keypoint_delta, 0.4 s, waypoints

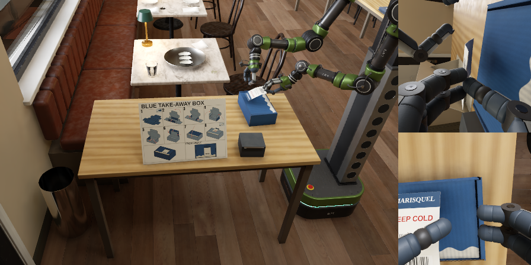R 320 1022 1665, -15 99 -6, -19 3 98, 25, tips 0 -22 130, 12 21 131, -12 20 131. L 417 1023 1608, -95 26 -18, 26 97 5, 0, tips 0 7 145, 12 -6 146, -12 -5 146. Base. Camera 1173, 2 65 76, 100 -3 0

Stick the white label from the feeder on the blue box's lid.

R508530431500501495499501504t500500500i500500500m500500501 L504519500507519502504520502t500488495i500511494m500513493 B500500500
